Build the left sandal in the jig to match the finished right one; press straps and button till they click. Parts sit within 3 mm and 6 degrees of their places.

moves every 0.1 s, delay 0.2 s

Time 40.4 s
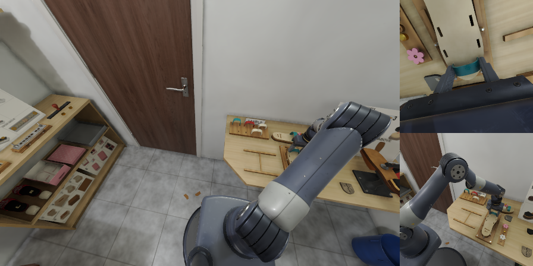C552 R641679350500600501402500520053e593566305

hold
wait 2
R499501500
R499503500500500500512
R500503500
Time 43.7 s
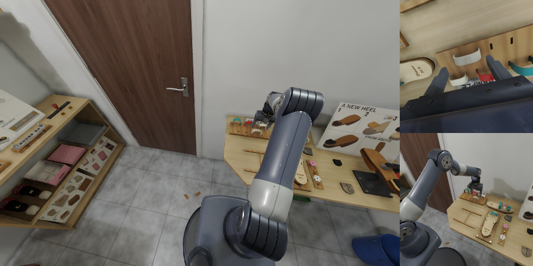C552 R595670389501600500402501519080e568566323

hold
R500504498
R499509498
R499514498
R499517498
R499517498500500501500
R499514499
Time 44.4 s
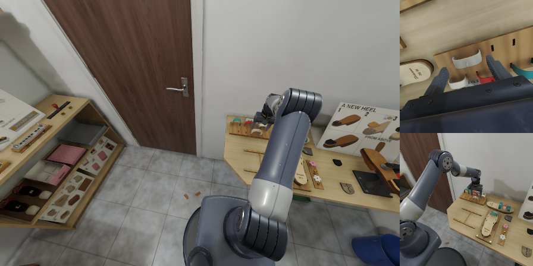C552 R595675389501600500402501519080e568569325

R500512499
R500509499
R500504499
R500501499
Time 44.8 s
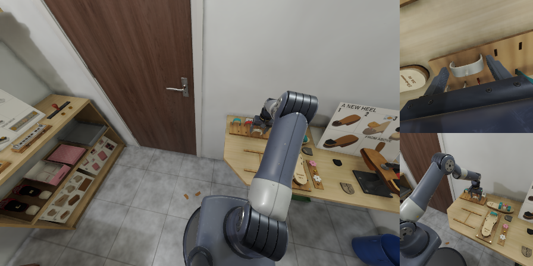C552 R595681389500600500402500519080e569572326

hold
R500500499500500500460
R500499500500500500460
R500499500500500500460
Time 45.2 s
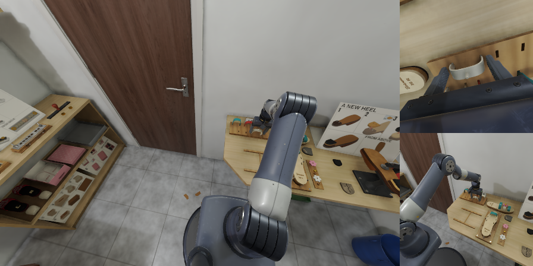C552 R595682389500600500402500519077e569572326

R500499499500500500460
R500499499500500500490
R500499499500500500490
R500500499501500500490
hold
